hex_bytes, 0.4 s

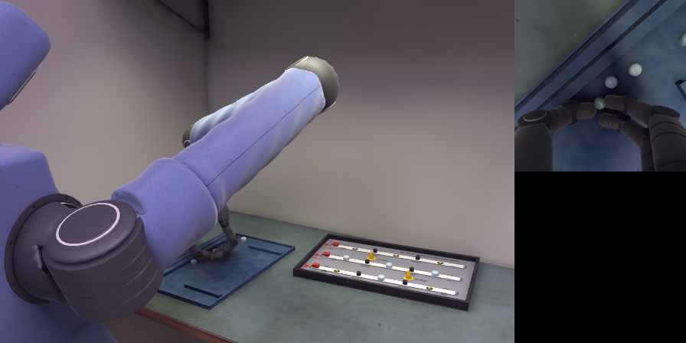R -149 626 1382, 1 100 0, 98 -1 22, 7, tips 0 -18 159, 15 15 160, -15 9 159. Base. Camera 635, -1 26 97, 100 3 0

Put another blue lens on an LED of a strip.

801803784800800800FA9800800800800800800800800800800800800
